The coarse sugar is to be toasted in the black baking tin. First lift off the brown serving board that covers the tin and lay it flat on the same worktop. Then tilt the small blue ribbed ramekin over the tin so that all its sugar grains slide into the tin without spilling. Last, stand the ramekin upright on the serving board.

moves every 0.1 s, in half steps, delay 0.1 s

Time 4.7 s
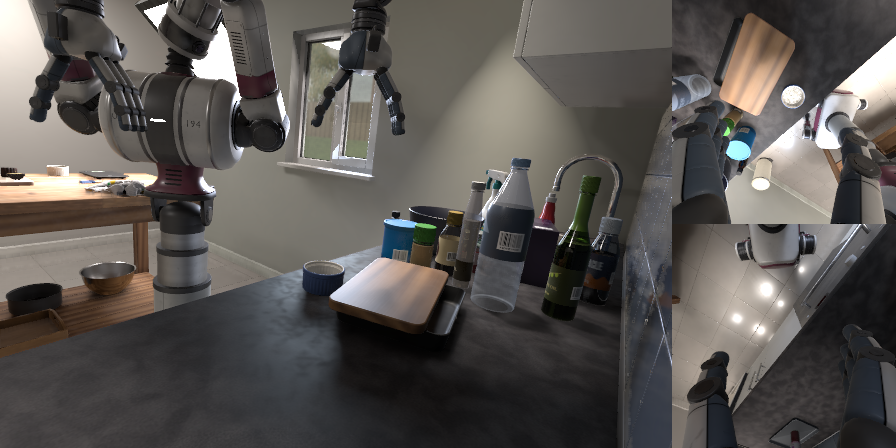C512 R399498396500600500600500500126t500425645i523574647m500574647r477574647e343422449 L508489418500600500400500500126t500576645i523426647m500426647r477426647e439418457

hold
Lt500502499i500498499m500498499r500498499
Lt500510494i500490495m500490495r500490495
Lt500519487i500480489m500480489r500480489
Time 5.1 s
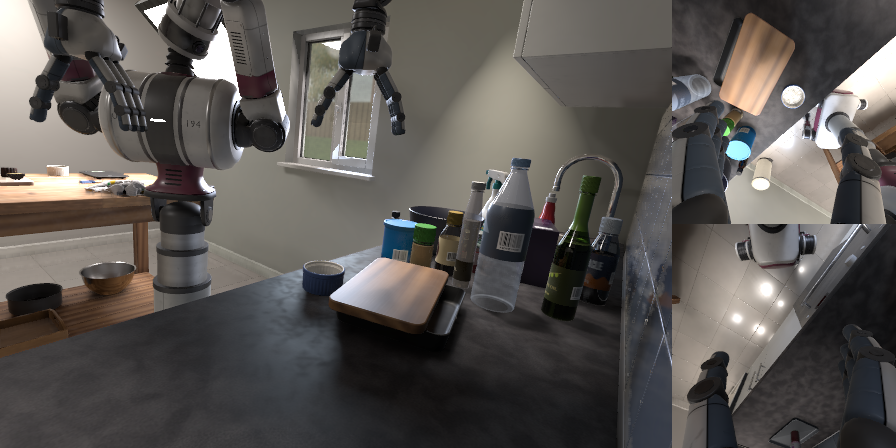C512 R399498396500600500600500500126t500425645i523574647m500574647r477574647e343422449 L507489418500600500400500500126t500578644i523423645m500423645r477423645e439418457

Lt500523483i500476485m500476485r500476485
Lt500519484i500481486m500481486r500481486
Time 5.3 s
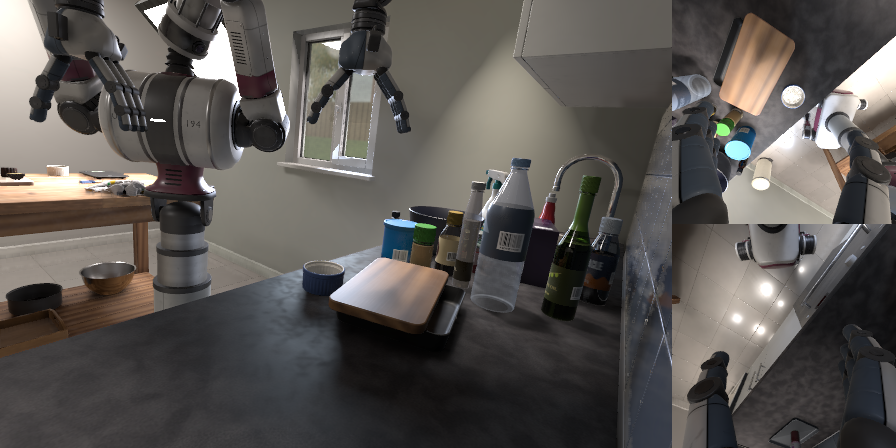C512 R399498396500600500600500500126t500425645i523574647m500574647r477574647e343422449 L507489418500600500400500500126t500590635i523408637m500408637r477408637e439418457

hold
hold
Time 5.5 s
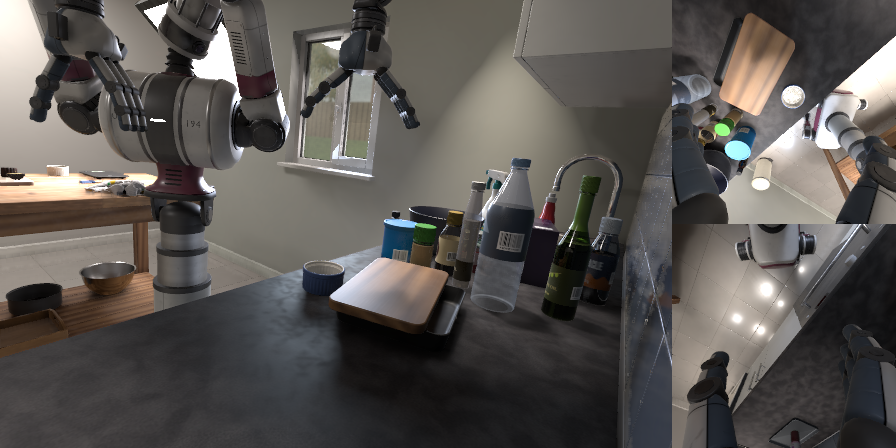C512 R399498396500600500600500501126t500425645i523574647m500574647r477574647e343422449 L507489418500600500400500500126t500599627i523399630m500399630r477399630e439418457

hold
L503504499i500499499m500499499r500499499
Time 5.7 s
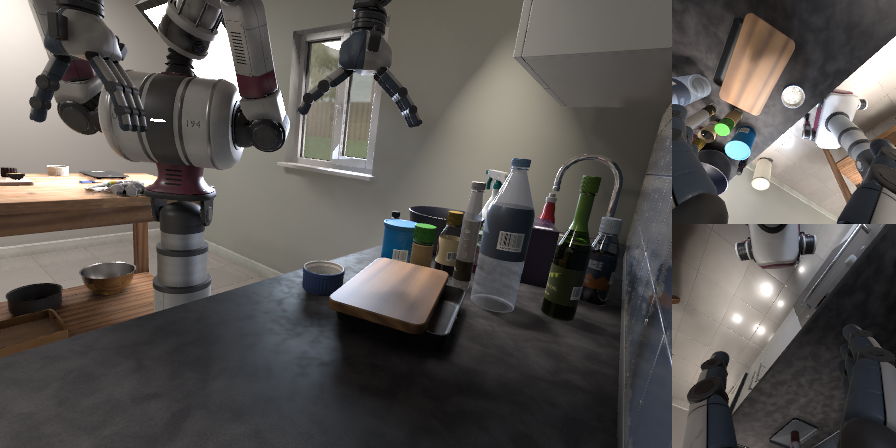C512 R399498396500600500600500501126t500425645i523574647m500574647r477574647e343422449 L507489418500600500400500500126t500601625i523399629m500399629r477399629e439418457

L510520495500506500500
L522540493500512500500
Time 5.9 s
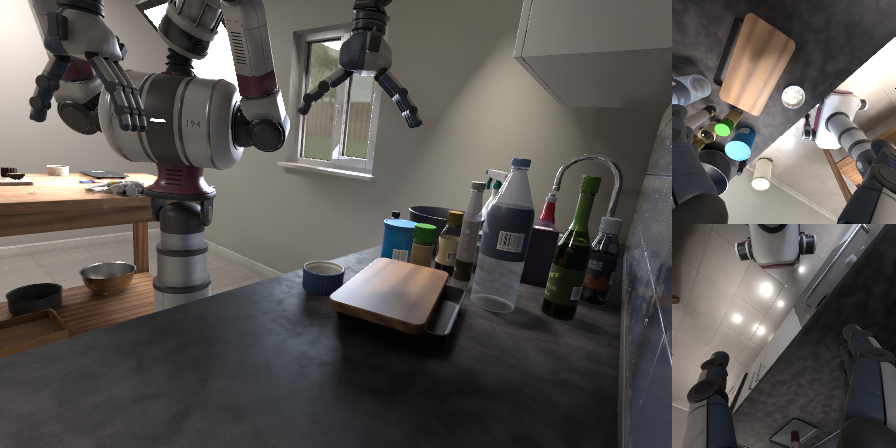C512 R399498396500600500600500501126t500425645i523574647m500574647r477574647e343422449 L508490418500600500400500501126t500601625i523399629m500399629r477399629e440418456

L536562490500516500500
L544580485500520500500
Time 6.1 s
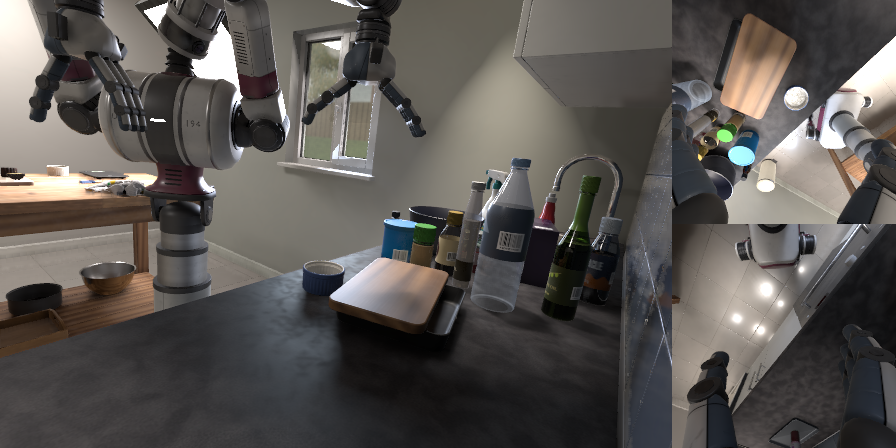C512 R399498396500600500600500500126t500425645i523574647m500574647r477574647e343422449 L512497417500600500400500507126t500602625i523399629m500399629r477399629e445419454

L550592483500524500500
L551598483500524500500
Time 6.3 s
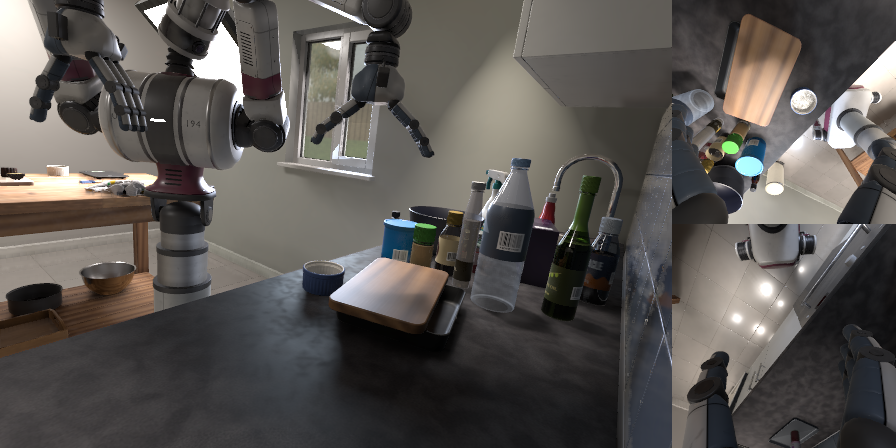C512 R399498396500600500600500501126t500425645i523574647m500574647r477574647e343422449 L517506415499600500401499516126t500602625i523399629m500399629r477399629e452420451

L551602485500524500500
L549604485498524499500e573536462
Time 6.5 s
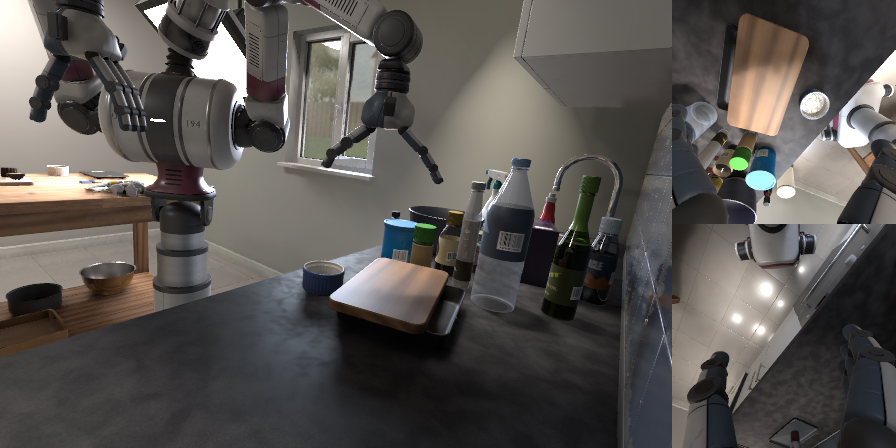C512 R399498396500600500600500501126t500425645i523574647m500574647r477574647e343422449 L523517413499600501403499525126t500602625i523399629m500399629r477399629e461423447

L546606486498522499500
L542606486498520499500
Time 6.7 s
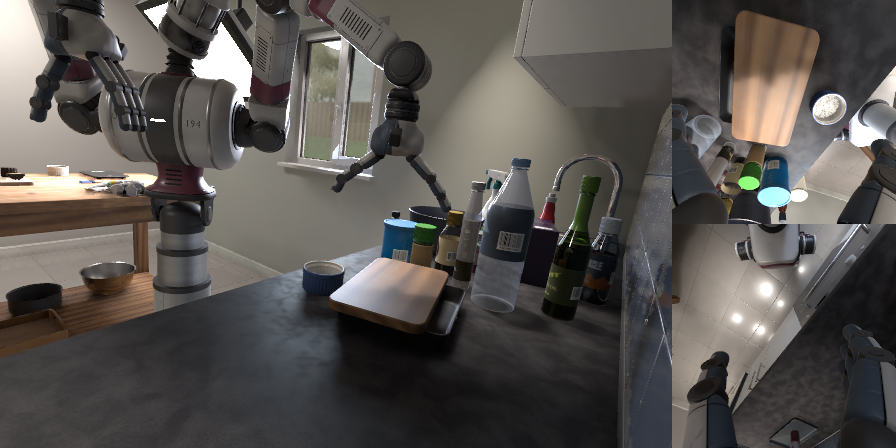C512 R399498396500600500600500501126t500425645i523574647m500574647r477574647e343422449 L528529412499600501406498533126t500602625i523399629m500399629r477399629e469428443

L534602490498516499500
L524592492499512497500
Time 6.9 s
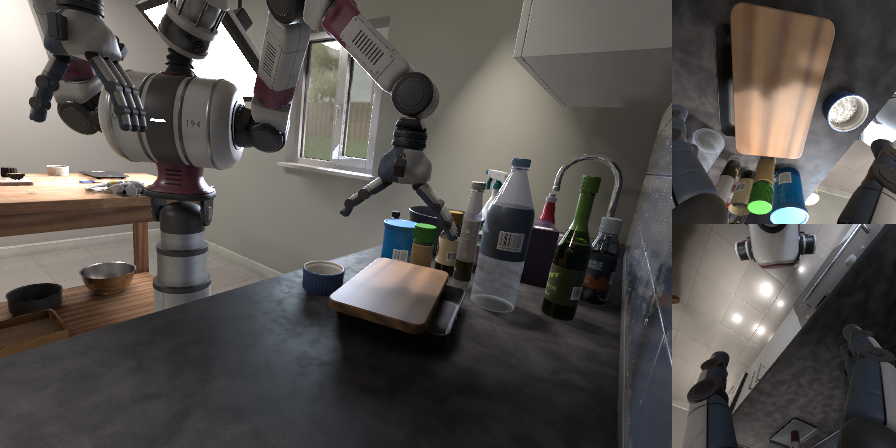C512 R399498396500600500600500501126t500425645i523574647m500574647r477574647e343422449 L531540411498600501408498539126t500602625i523399629m500399629r477399629e477433440

L515570495
L505548498498504499500
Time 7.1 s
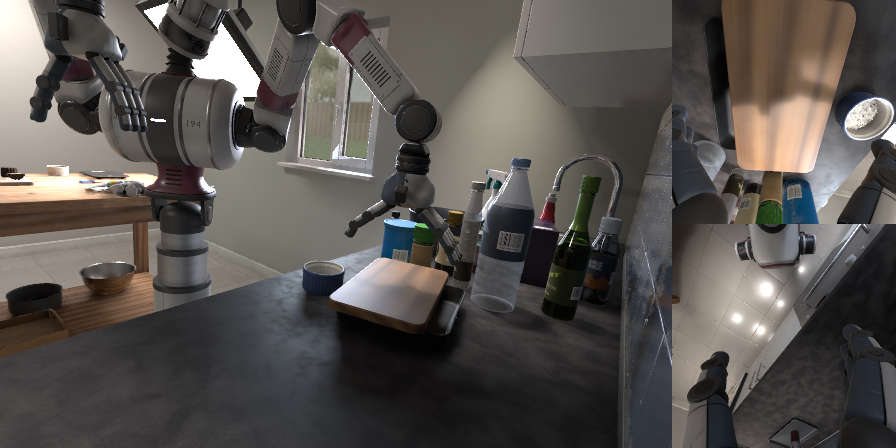C512 R399498396500600500600500501126t500425645i523574647m500574647r477574647e343422449 L533548410499600501409499541126t500602625i523399629m500399629r477399629e481438437

L503524499
L500508500500500500500
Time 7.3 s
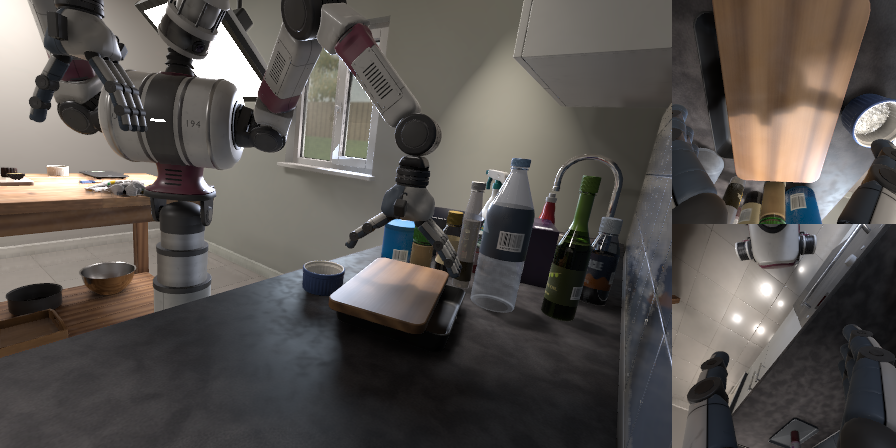C512 R399498396500600500600500500126t500425645i523574647m500574647r477574647e343422449 L534551410499600500409499542126t500602625i523399629m500399629r477399629e483439437

L500502500
hold
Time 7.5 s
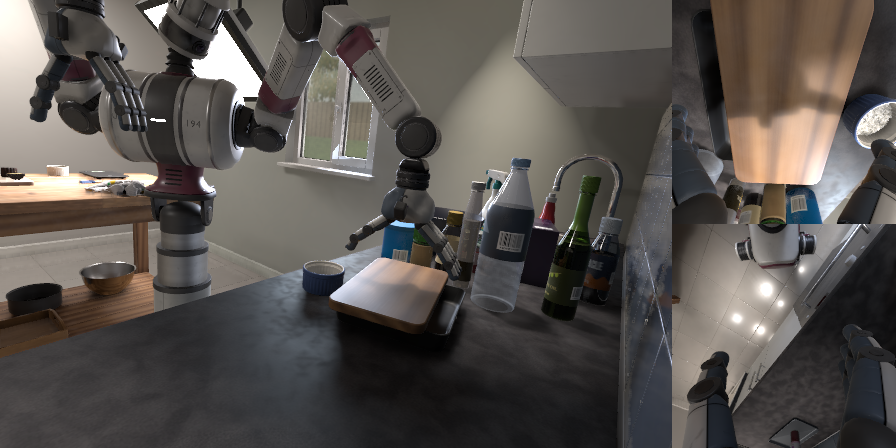C512 R399498396500600500600500501126t500425645i523574647m500574647r477574647e343422449 L533552410499600501409499542126t500602625i523399629m500399629r477399629e482439436

hold
hold
hold
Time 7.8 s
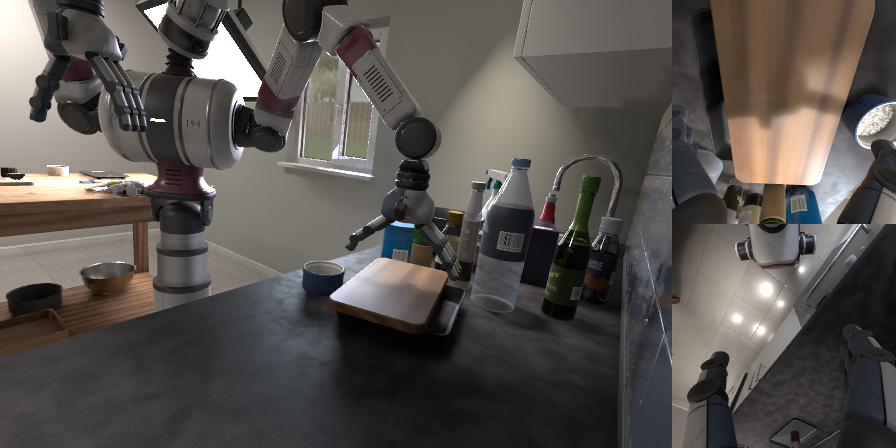C512 R399498396500600500600500500126t500425645i523574647m500574647r477574647e343422449 L534552410499600500409499542126t500602625i523399629m500399629r477399629e483439436

L500514500
L500530500
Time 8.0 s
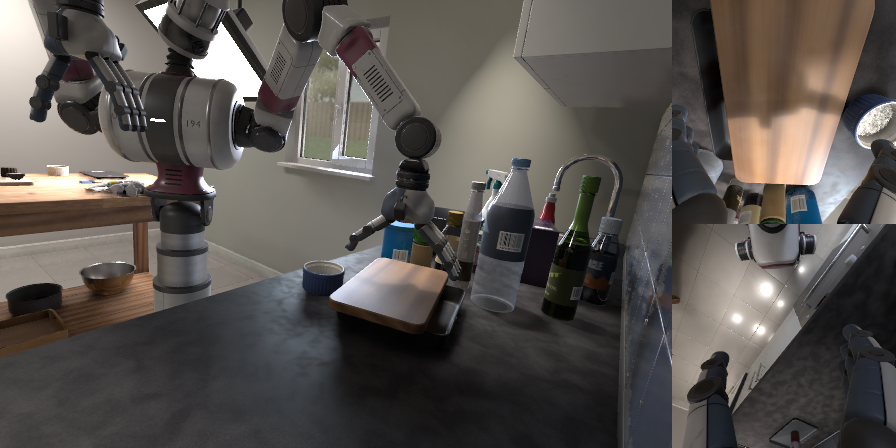C512 R399498396500600500600500500126t500425645i523574647m500574647r477574647e343422449 L533553410499600500409499542126t500602625i523399629m500399629r477399629e483440436

L500542500
L502544501
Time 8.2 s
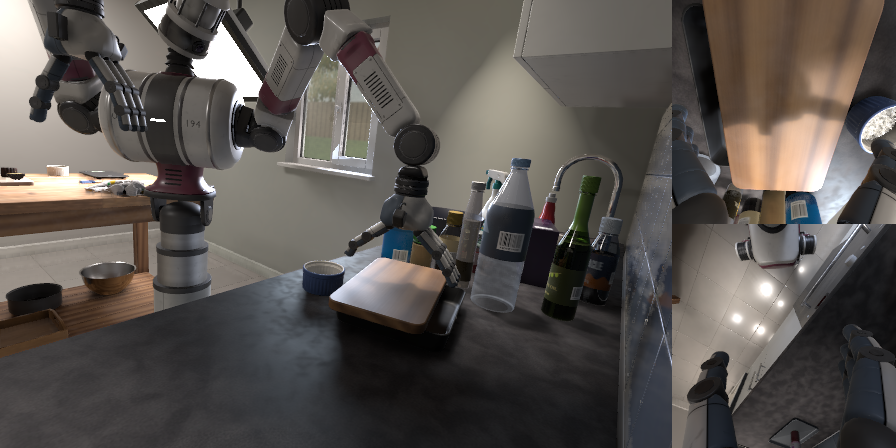C512 R399498396500600500600500501126t500425645i523574647m500574647r477574647e343422449 L534557410499600501409499542126t500602625i523399629m500399629r477399629e485442435

L500538500
L500528500
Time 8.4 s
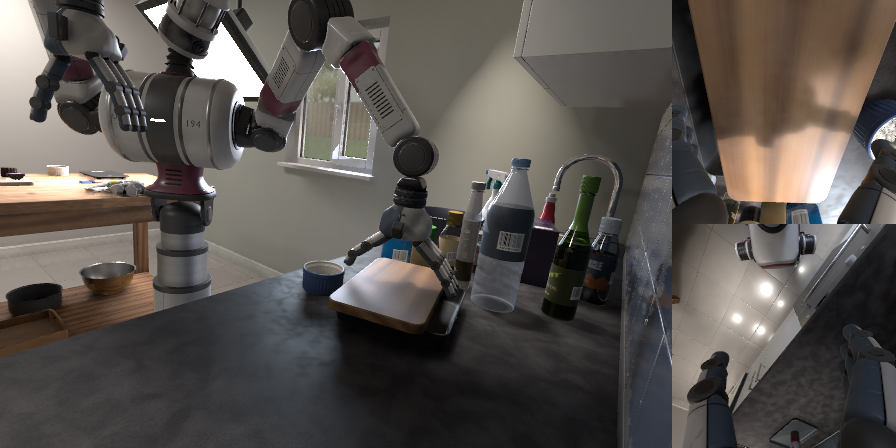C512 R399498396500600500600500501126t500425645i523574647m500574647r477574647e343422449 L534562410499600501409499542126t500602625i523399629m500399629r477399629e486445434

L500516500
L500508500
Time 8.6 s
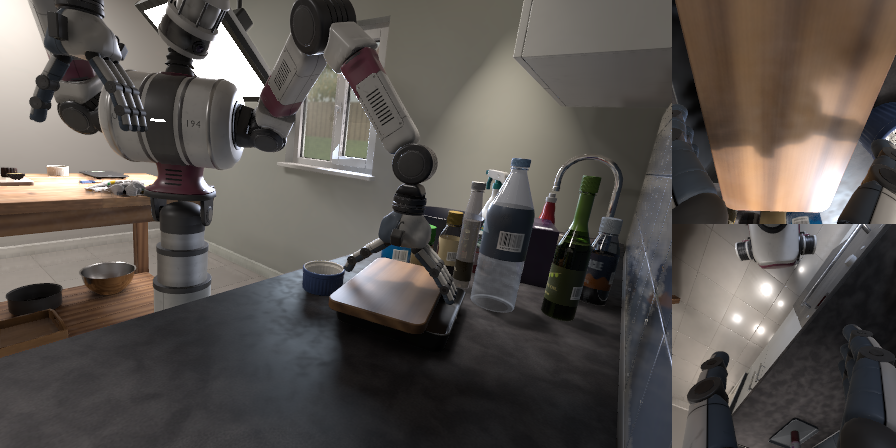C512 R399498396500600500600500501126t500425645i523574647m500574647r477574647e343422449 L534563410499600501409499542126t500602625i523399629m500399629r477399629e487446434

hold
hold
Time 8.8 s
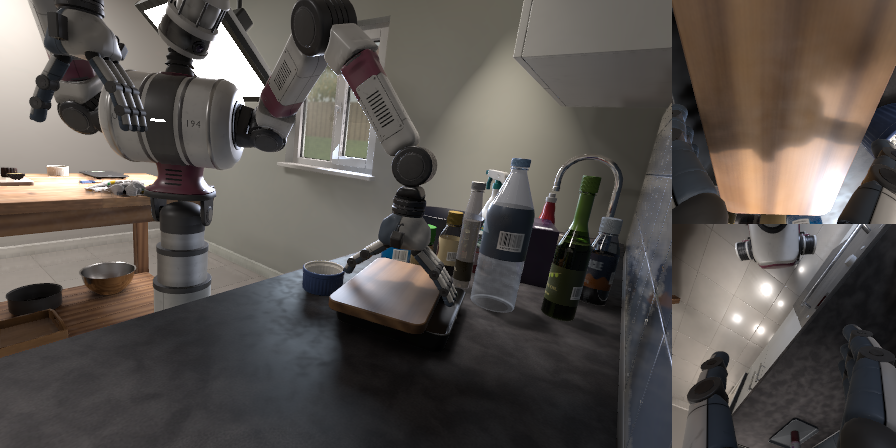C512 R399498396500600500600500500126t500425645i523574647m500574647r477574647e343422449 L534564410499600500409499542126t500602625i523399629m500399629r477399629e487446433

hold
Lt500493507i500510506m500510506r500510506
Lt500489510i500513508m500513508r500513508
Li500513508m500513508r500513508
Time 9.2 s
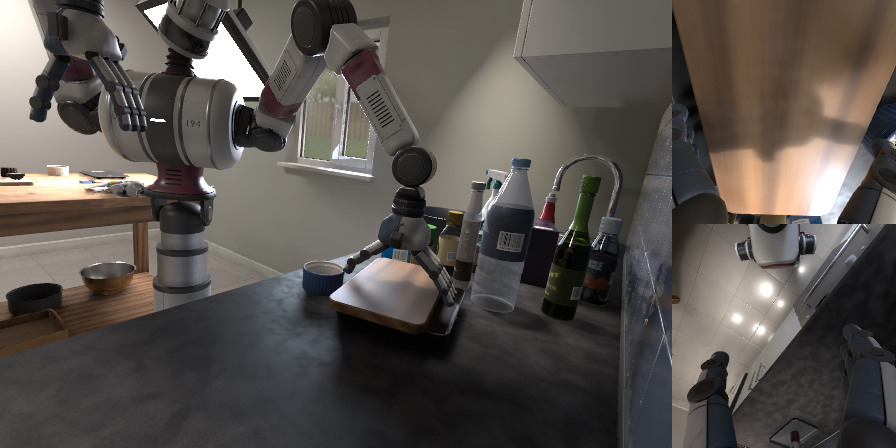C512 R399498396500600500600500500126t500425645i523574647m500574647r477574647e343422449 L534564410499600500409499542126t500599628i523404633m500404633r477404633e487446434

Lt500488510i500511508m500511508r500511508
Li500501500m500501500r500501500
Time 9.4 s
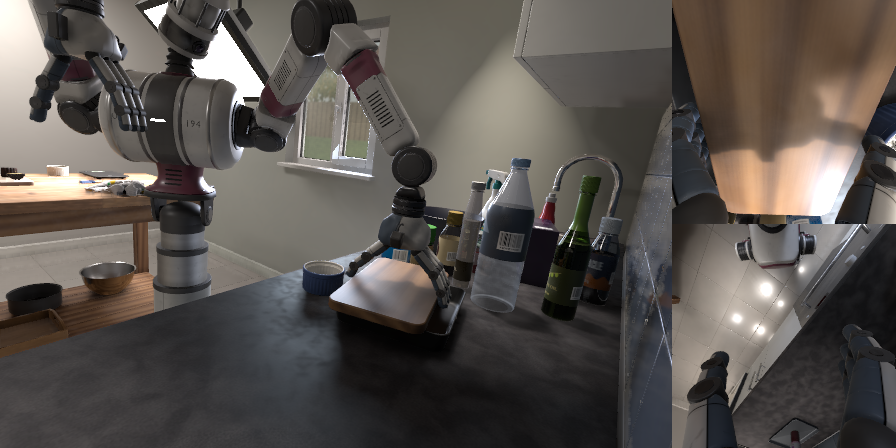C512 R399498396500600500600500500126t500425645i523574647m500574647r477574647e343422449 L534564410499600500409499542126t500593633i523411637m500411637r477410637e487446434

Lt500492504i500503501m500503501r500503501
Lt500483508i500508504m500508504r500509504
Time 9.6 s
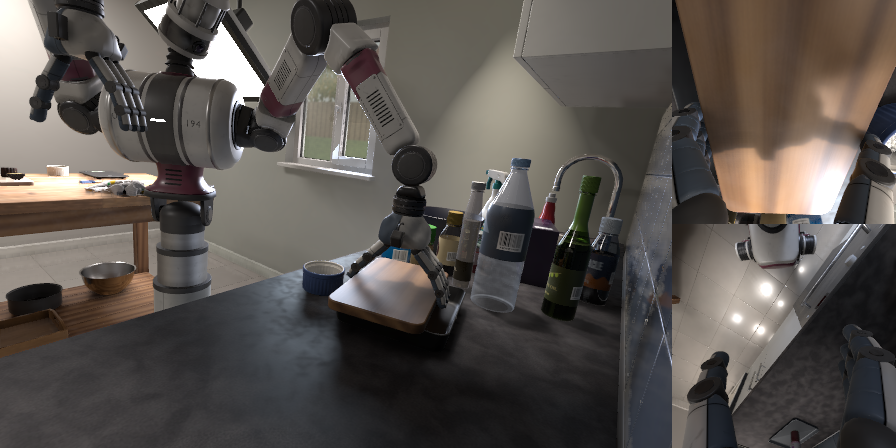C512 R399498396500600500600500500126t500425645i523574647m500574647r477574647e343422449 L534563410499600500409499542126t500593635i523410637m500410637r477410637e487446434

Lt500476510i500515507m500515507r500515507
L500494500
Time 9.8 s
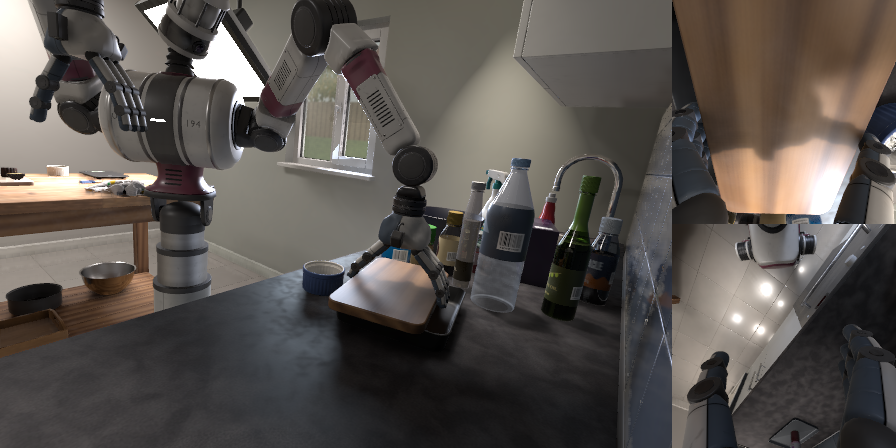C512 R399498396500600500600500501126t500425645i523574647m500574647r477574647e343422449 L534563410499600501409499542126t500591635i523411637m500411637r477411637e487446434

L499482497t500477511i500515507m500515507r500515507
L494466489i500514507r500514507
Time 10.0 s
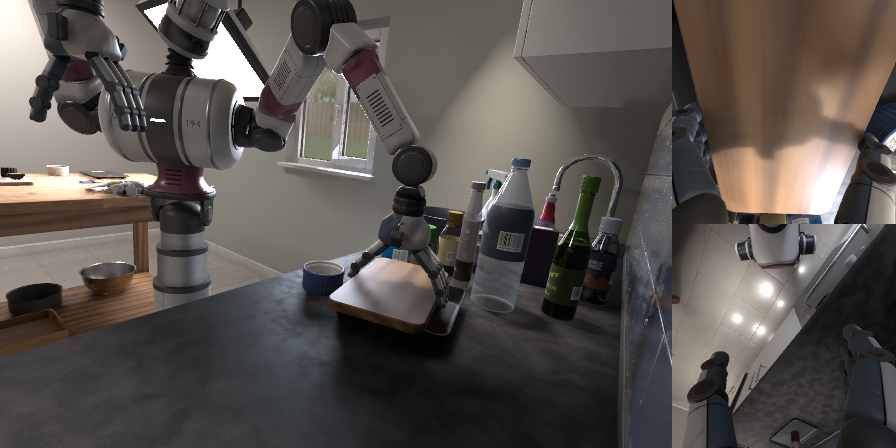C512 R399498396500600500600500500126t500425645i523574647m500574647r477574647e343422449 L534563410499600501409499542126t500591635i523412637m500412637r477412637e487445434

L481454476
L465456458
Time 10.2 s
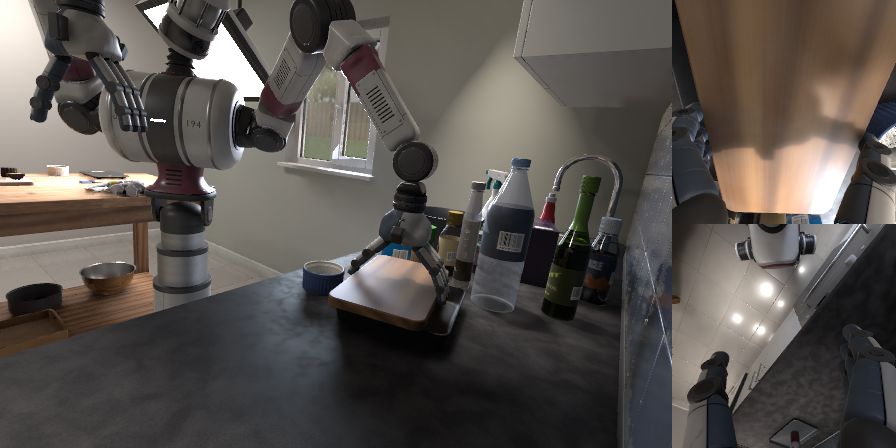C512 R399498396500600500600500500126t500425645i523574647m500574647r477574647e343422449 L533559408499600500409499542126t500591635i523413638m500413638r477413638e484443434

L449474437e444502474
L440492423
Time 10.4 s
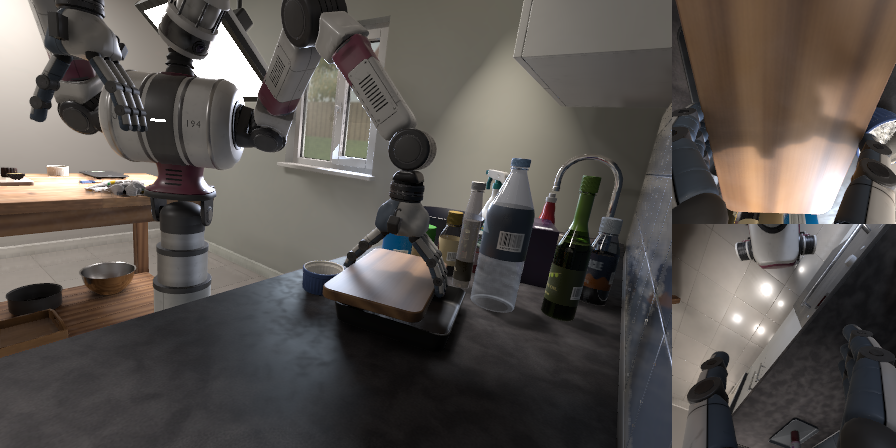C512 R399498396500600500600500500126t500425645i523574647m500574647r477574647e343422449 L528555403499600500409499542126t500591635i523413638m500413638r477413638e478443431

L435496419
L435496419
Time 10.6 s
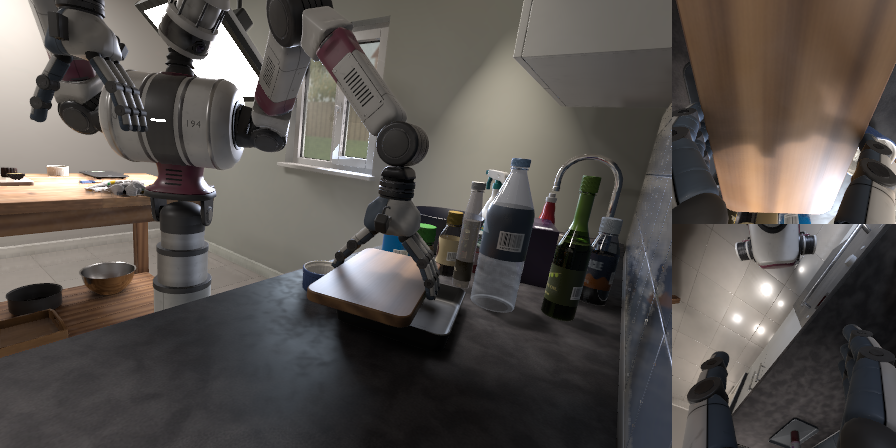C512 R399498395500600500600500501126t500425645i523574647m500574647r477574647e343422449 L522555394499600501409499542126t500591635i523413638m500413638r477413638e472445428

L434496421
L435498419
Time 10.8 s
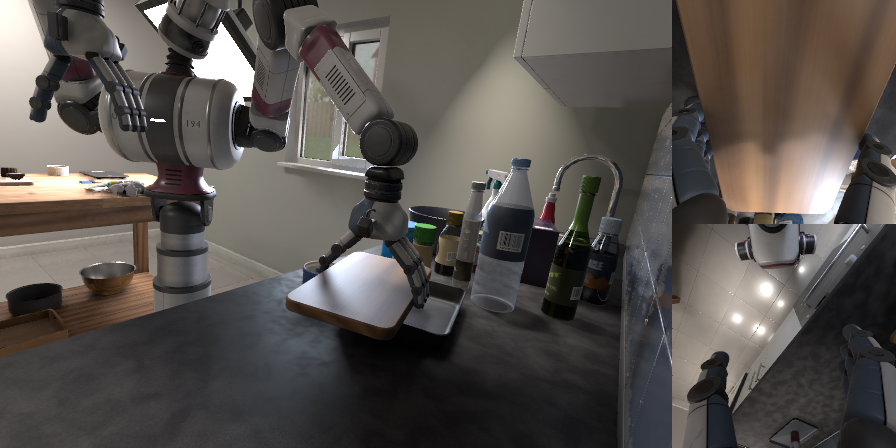C512 R399498396500600500600500501126t500425645i523574647m500574647r477574647e343422449 L515555386499600501409499542126t500591635i523413638m500413638r477413638e466448425

L435496419
L435498419
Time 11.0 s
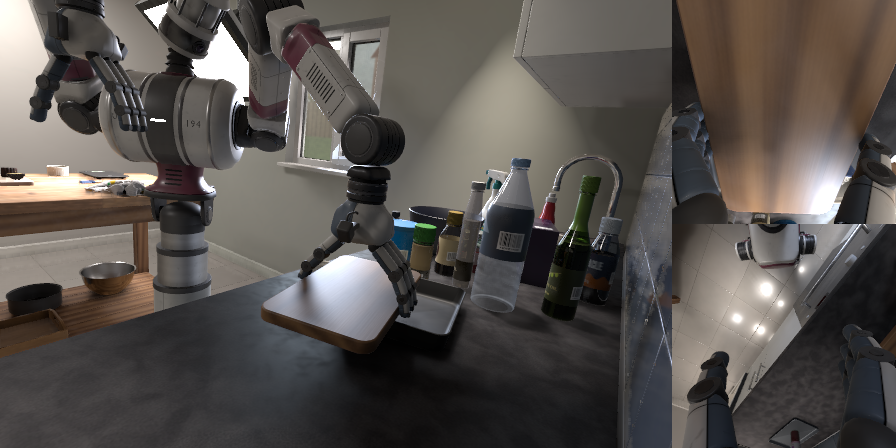C512 R399498396500600500600500500126t500425645i523574647m500574647r477574647e343422449 L508555377499600501409499542126t500591635i523413638m500413638r477413638e462451422

L437500420
L438512422
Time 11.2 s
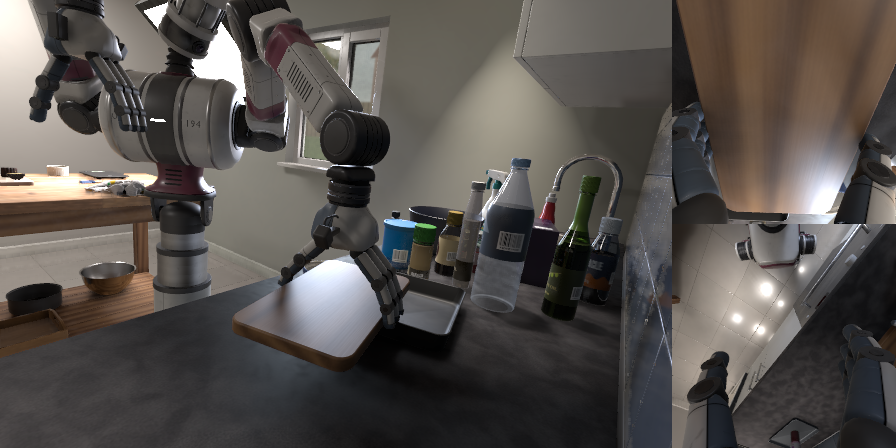C512 R399498396500600500600500500126t500425645i523574647m500574647r477574647e343422449 L501555368499600501409499542126t500591635i523413638m500413638r477413638e458456419

L442528428i500512506m500512506r500512506
L453544443
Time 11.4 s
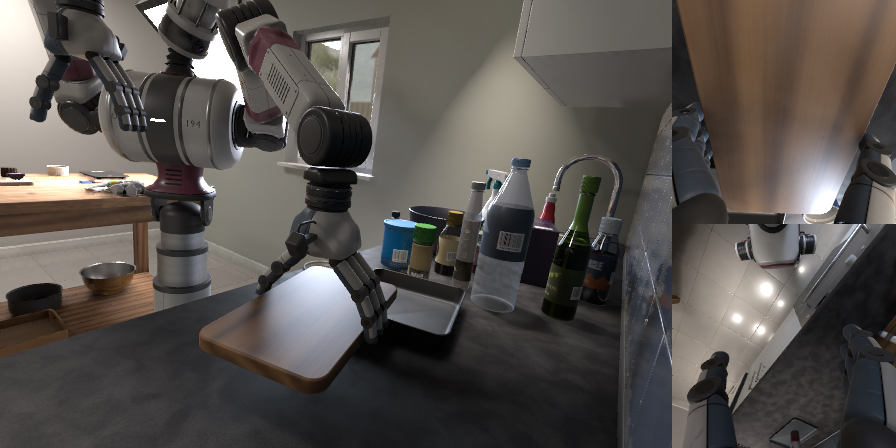C512 R399498396500600500600500501126t500425645i523574647m500574647r477574647e343422449 L494558360499600501409499542126t500591635i523413638m500413638r477413638e456462416

L469554462
L483552478
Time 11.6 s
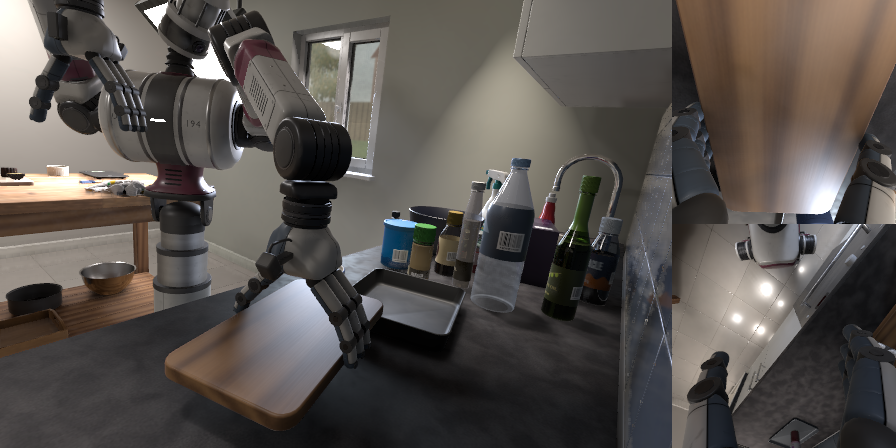C512 R399498395500600500600500501126t500425645i523574647m500574647r477574647e343422449 L489563354499600501409499542126t500591635i523413638m500413638r477413638e455468414

L494542489
L500530496e500526496
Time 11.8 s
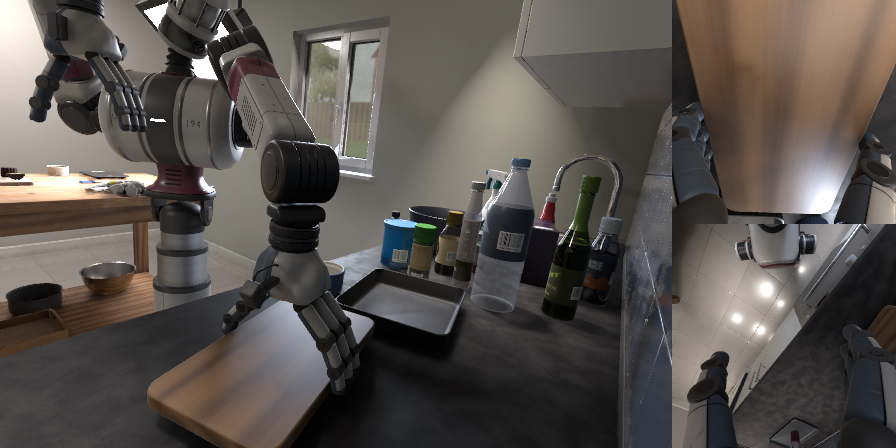C512 R399498395500600500600500501126t500425645i523574647m500574647r477574647e343422449 L488569352499600501409499542126t500591635i523413638m500413638r477413638e456473413

L500518500
L499508502
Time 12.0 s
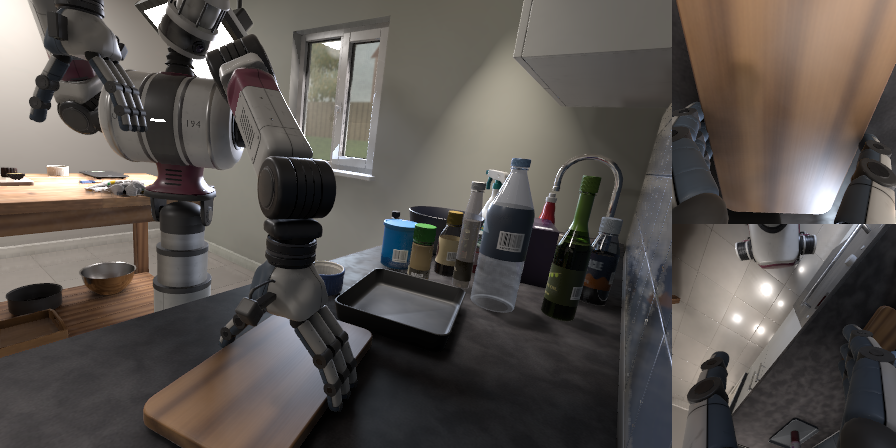C512 R399498396500600500600500500126t500425645i523574647m500574647r477574647e343422449 L488572352499600501409499542126t500591635i523413638m500413638r477413638e455475412

hold
hold
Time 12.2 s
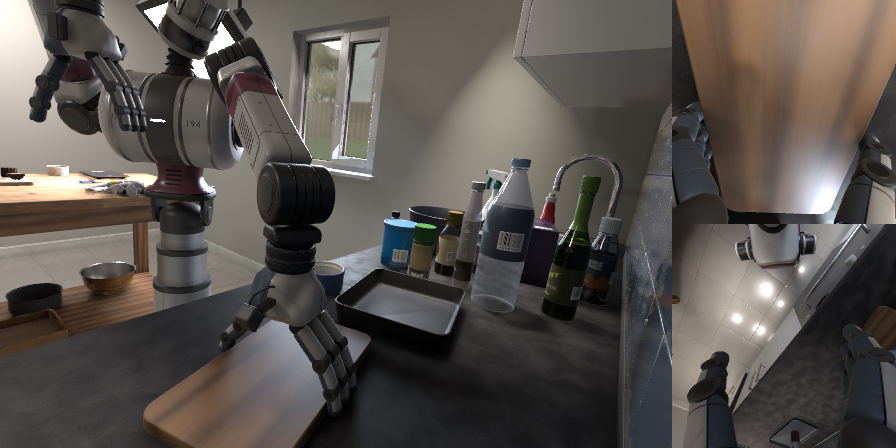C512 R399498396500600500600500500126t500425645i523574647m500574647r477574647e343422449 L488573352499600500409499542126t500591635i523413638m500413638r477413638e455475412

hold
L502504501t500488506i500506503m500506503r500506503
Lt500499500i500500501m500500501r500500501
Lt500501499i500498499m500498499r500498499
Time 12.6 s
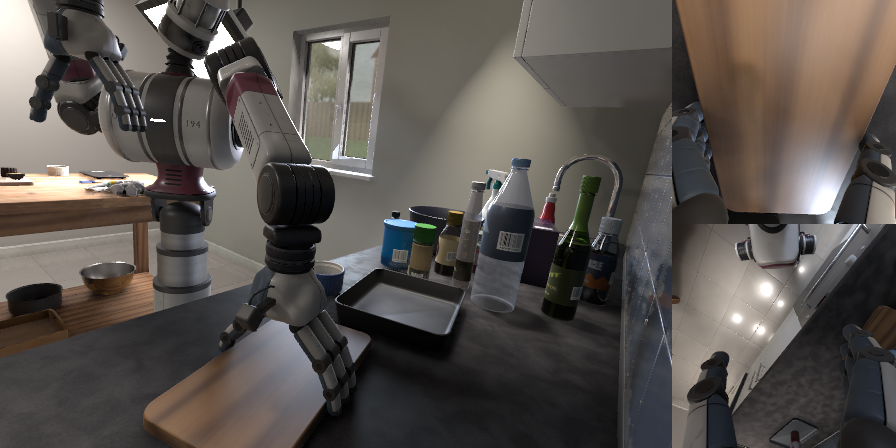C512 R399498396500600500600500500126t500425645i523574647m500574647r477574647e343422449 L488573352499600500409499542126t500592634i523412638m500412638r477412638e455475412

Lt500503498i500498498m500498498r500498498
L500502500t500503497i500497497m500497497r500497497
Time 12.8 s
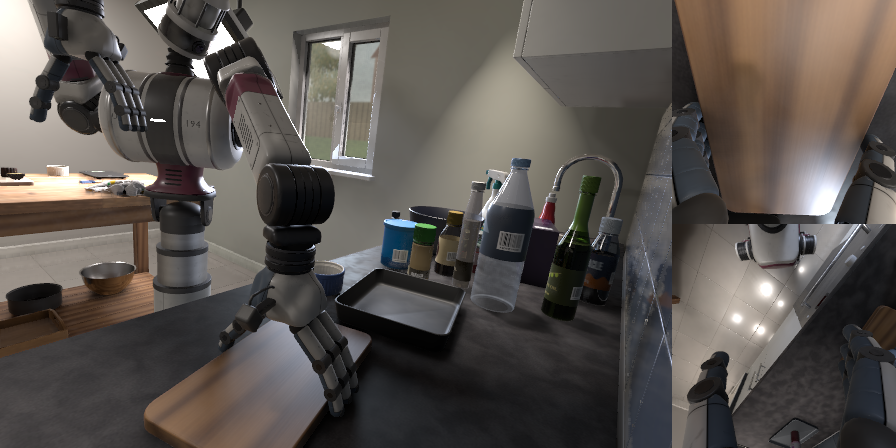C512 R399498396500600500600500501126t500425645i523574647m500574647r477574647e343422449 L488573352500600500409499542126t500594633i523410637m500410636r477410636e455475412

Lt500508493i500490494m500490494r500490494
Lt500509492i500488493m500489493r500489493
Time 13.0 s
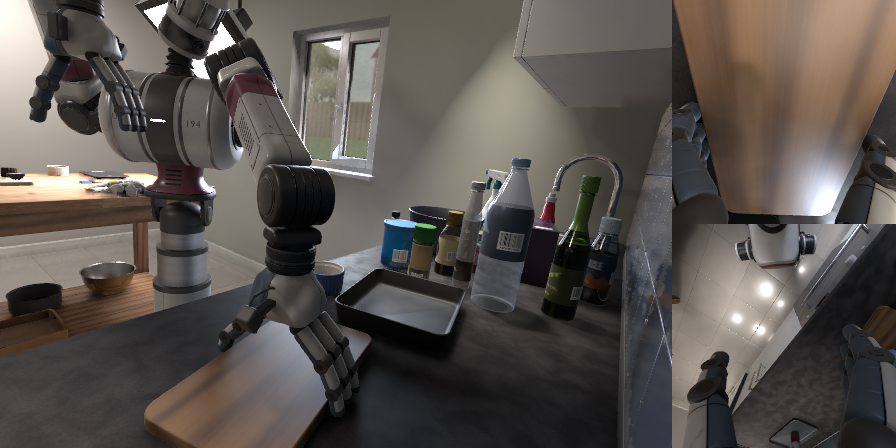C512 R399498396500600500600500501126t500425645i523574647m500574647r477574647e343422449 L488573352499600500409499542126t500596630i523406634m500406634r477406634e455475412

Lt500506495m500491495
Lt500503497m500496497r500496497
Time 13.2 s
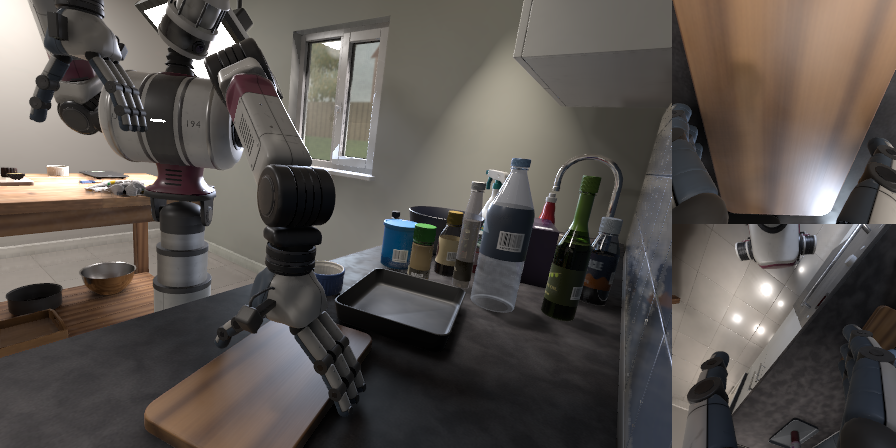C512 R399498396500600500600500501126t500425645i523574647m500574647r477574647e343422449 L488573352499600500409499542126t500601626i523398629m500399630r477400630e455475412

hold
hold
hold
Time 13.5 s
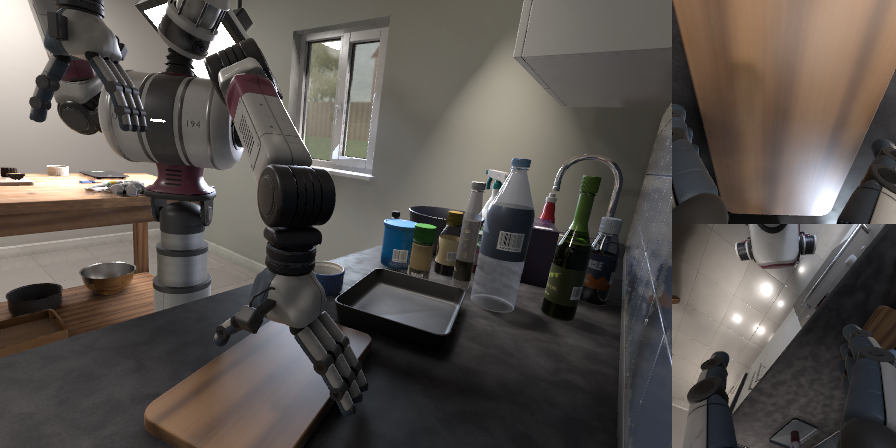C512 R399498396500600500600500501126t500425645i523574647m500574647r477574647e343422449 L488573352499600501409499542126t500602625i523397629m500398629r477399629e455475412

L500474500t500492508i500510506m500509506r500510506
L501444503t500488510i500514508m500513508r500513508
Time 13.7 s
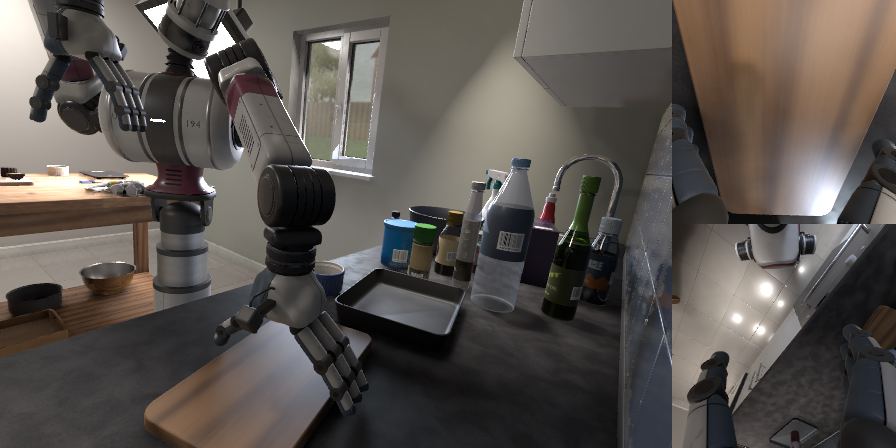C512 R399498396500600500600500500126t500425645i523574647m500574647r477574647e343422449 L488571352499600501409499542126t500601626i523400631m500400630r477401631e455474412

L502416511497500501500t500488510m500513508r500513508
L504408529492500503500t500487510i500510507m500511507r500511508
